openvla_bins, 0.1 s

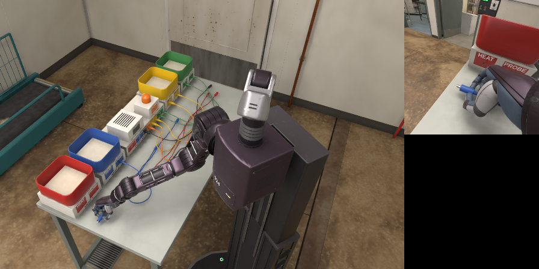R -410 340 1414, -22 93 31, -91 -31 27, 3, tips 15 27 90, 15 48 91, 5 38 53, -8 34 48, -18 34 44. Base. Camera 1262, 4 -71 -70

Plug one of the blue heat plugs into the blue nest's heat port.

128 127 113 122 128 127 0 128 128 128 128 128 128 128 128 128 128 128 128 128 128 128 128 128 128
